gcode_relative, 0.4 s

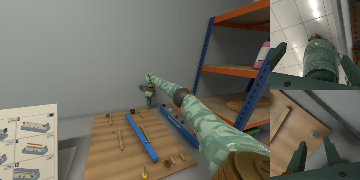R 589 -605 60, 1 1 -100, 37 -93 -1, 34. L 330 350 63, -7 -1 -100, 49 -87 -3, 110. Base. Head -46 20. Camera 223 -67 421, 65 -67 -35, -72 -70 0

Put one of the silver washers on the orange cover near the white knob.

T1 G91 G1 X0.8 Y1.7 Z-21.6
